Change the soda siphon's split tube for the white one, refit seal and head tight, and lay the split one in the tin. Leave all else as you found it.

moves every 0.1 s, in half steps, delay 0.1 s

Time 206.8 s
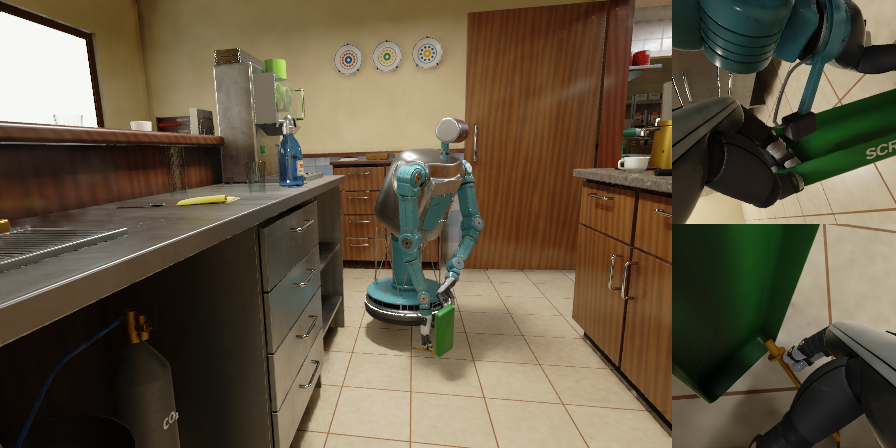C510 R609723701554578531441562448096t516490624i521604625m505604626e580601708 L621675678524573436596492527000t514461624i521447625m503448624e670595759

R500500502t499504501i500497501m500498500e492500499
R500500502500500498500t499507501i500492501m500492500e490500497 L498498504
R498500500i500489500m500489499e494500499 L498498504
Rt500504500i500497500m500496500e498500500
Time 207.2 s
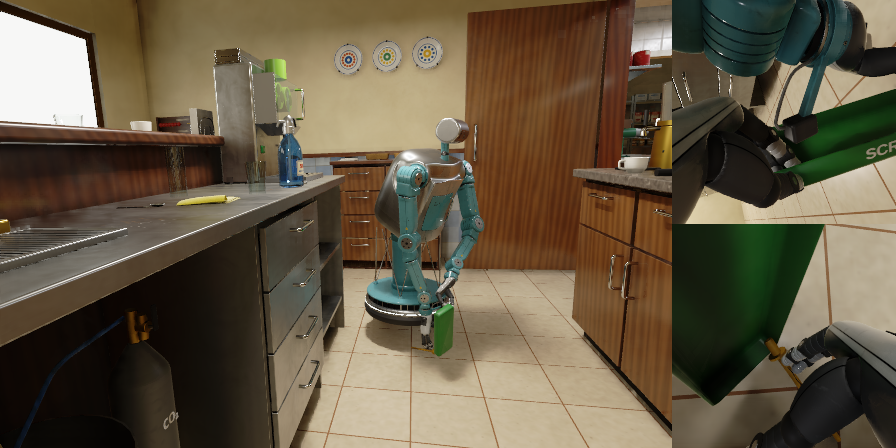C510 R609723702555578531441562448088t515495625i521598626m505599626e579602708 L620675679524573436596492527000t514461624i521447625m503448624e670596760

R496500498498500500500t500503499i500498499m500496500 L498498502
Ri500498499 L500496502
R498498500498498500500t500499500i500501500m499500500 L500496504
R498498500t500506501i500497501m500497500 Le497502508
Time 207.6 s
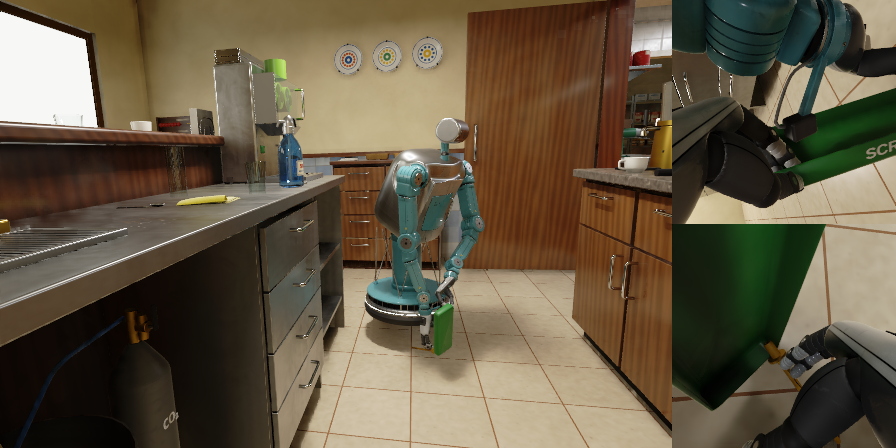C510 R609723701555578530441561447080t515499624i521593625m504594625e578601708 L620674680524573436596492527000t514461624i521447625m503448624e671596760

R496500500t500502500i500499500m500499500 L498498502
R498500498500500498500t500502500 L498496502
R496500498 L498496502
R496500500500498500500 L498496502
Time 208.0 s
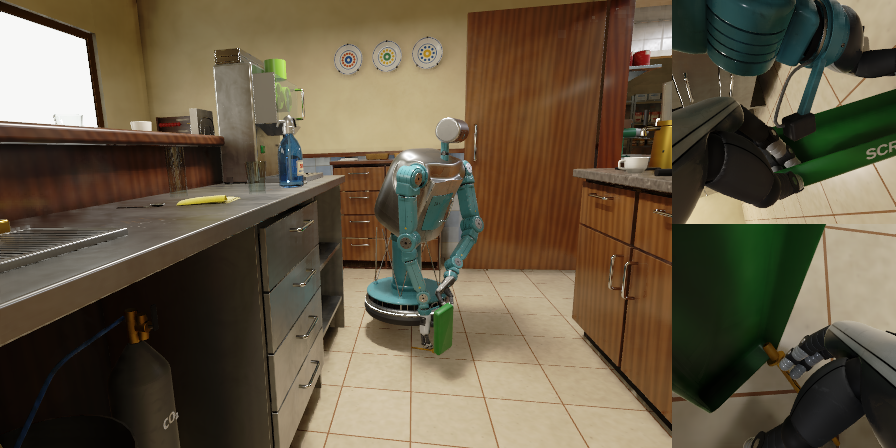C510 R608723701555578530442562447076t515501625i521592625m504592625e578601708 L620674680524573436596492527000t514461624i521447625m503448624e671596761

R496500500498498500500 Lt500486495m502507497
L500496502
R498500500 L500496502
R498500498
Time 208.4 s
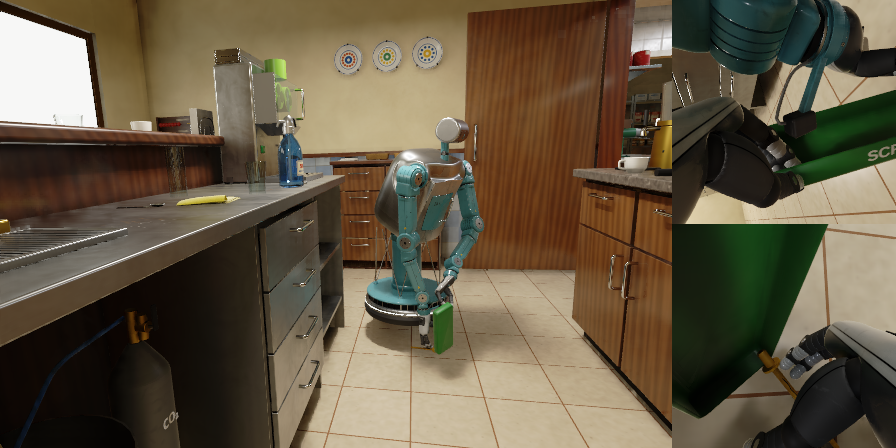C510 R608723701555578530443561446076t515501625i521592625m504592625e578601708 L620673680524573436596492527000t515461624i521448625m505447625e671596762

R496500498500498500500 L498498502
hold
hold
hold
